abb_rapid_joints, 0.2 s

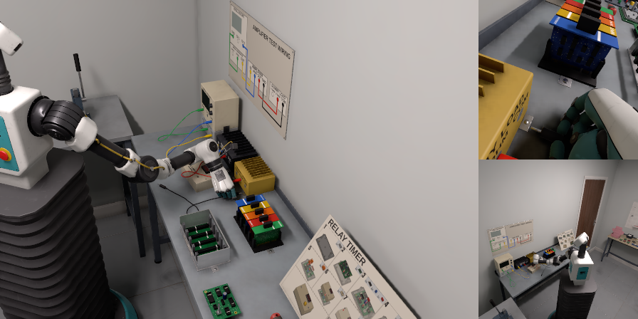R joints 25 28 49 -13 -89 139, 389 -614 -3, 21 -27 -94, -83 -56 -2, 0, tips 18 36 105, 18 59 106, 6 43 67, -10 40 59, -21 40 54. Torso joints 451. Base. Camera -991 -1008 1207, 79 21 -58, 28 -96 3
MoveAbsJ [24.9,28.0,49.2,-13.2,-88.8,139.1], vmax, fine, tool0;
g_MoveTo 0.1;
Set_thumb [18.1,36.0,104.9];
Set_index [18.4,58.9,106.3];
Set_middle [6.4,43.3,67.1];
Set_ring [-9.9,40.0,59.5];
Set_little [-21.3,40.0,54.2];
Set_torso [451.4];
Set_base [0.0,0.0,0.0];

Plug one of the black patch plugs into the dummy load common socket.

MoveAbsJ [19.3,31.6,60.4,-4.9,-90.5,137.8], vmax, fine, tool0;
Set_thumb [18.1,38.0,104.9];
Set_index [18.4,56.9,106.3];
Set_middle [6.4,43.3,64.1];
Set_ring [-9.9,41.1,57.4];
Set_little [-21.0,40.1,52.9];
Set_base [0.1,0.0,0.0];
